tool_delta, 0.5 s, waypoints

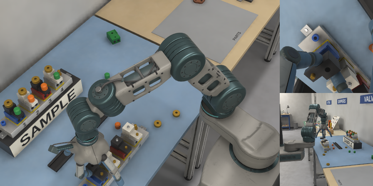R -146 1047 580, 0 100 0, 52 0 85, 24, tips 0 -22 156, 98 0 155, 0 22 156, -98 0 155. Base. Camera 1149, 0 77 64, 100 0 0

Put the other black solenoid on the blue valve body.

R500500518500500498485t500513494i500500500m500481490r500500500 B500500500
